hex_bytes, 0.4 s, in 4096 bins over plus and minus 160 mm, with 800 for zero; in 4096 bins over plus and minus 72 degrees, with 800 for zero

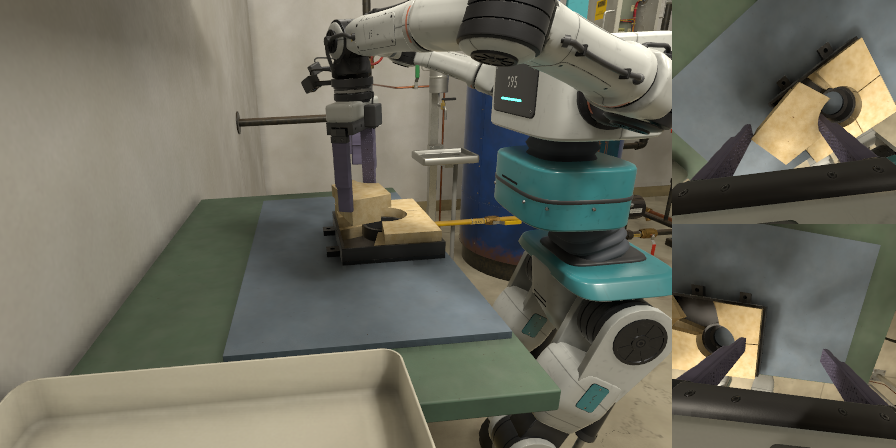R 34 187 1044, 0 100 0, -8 0 100, 128. L 32 212 769, 3 100 3, 40 -4 91, 108. Base. Camera 356, -1 33 94, 100 4 0

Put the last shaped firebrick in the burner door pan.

7FF80F8058078027FF0108C59519DB7EB7FE93C3C0800800800
